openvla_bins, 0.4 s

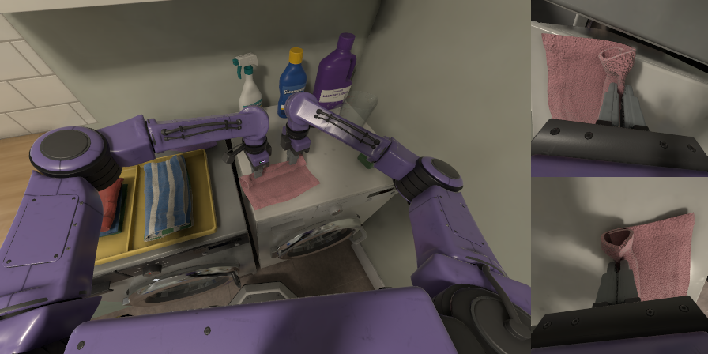R 94 -62 676, 0 58 82, 42 74 -52, 6. L -29 -17 644, 1 57 82, -42 -74 52, 10. Base. Head -5 55. Camera 561, 0 -57 -82

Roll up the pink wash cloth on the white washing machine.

136 141 119 166 114 138 19 135 141 119 165 114 138 13 128 128 128 128 128
